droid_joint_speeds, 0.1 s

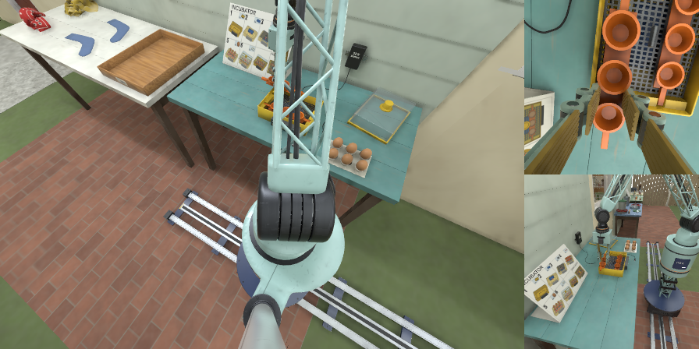R joints 62 38 108 1 32 -63, 379 -654 126, 2 -1 -100, 0 100 -1, 36. Torso joints 164. Base. Camera 13 153 736, 24 -43 -87, -87 -50 0

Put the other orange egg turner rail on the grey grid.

[0.23, -0.10, 0.32, 0.00, -0.22, -0.23, 0.85, 0.000, 0.000, 0.000, 0.00]
